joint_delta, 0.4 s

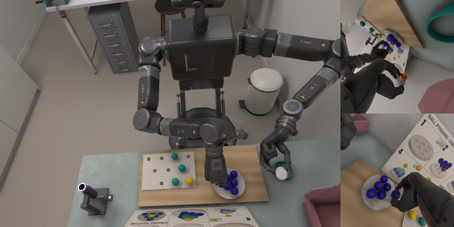R joints 74 6 -60 85 32 -95 56, 570 39 72, 0 0 -100, 100 7 0, 14, tips 15 26 124, 15 66 125, 7 45 63, -11 43 56, -22 42 51. L joints 101 71 -109 121 -10 -18 -15, 569 232 163, 99 3 10, -7 91 42, 27, tips 15 -24 124, 23 -66 126, 7 -66 125, -10 -42 59, -21 -41 54. Torso joints 243. Base. Camera 845 -33 930, -56 -12 -82, -2 99 -13

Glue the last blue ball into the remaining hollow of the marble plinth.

R485499492496488514504486t501513497i502488497m500500500r500500500l501499500 L500500500500500500500485t501494499i499505499m500501501r500500500l500501500 B500500500
